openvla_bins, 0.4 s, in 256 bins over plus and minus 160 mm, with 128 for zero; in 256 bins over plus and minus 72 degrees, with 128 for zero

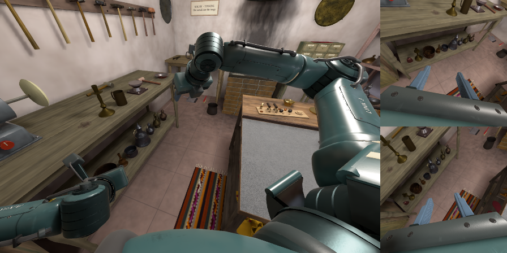R -21 -114 474, -30 23 93, 89 -27 35, 51. L -259 153 403, -41 7 91, 85 -33 41, 63. Base. Head -27 38. Camera 550, 0 -79 -62

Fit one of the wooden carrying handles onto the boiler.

128 128 128 128 128 128 119 128 128 128 128 128 128 147 142 135 127 128 128
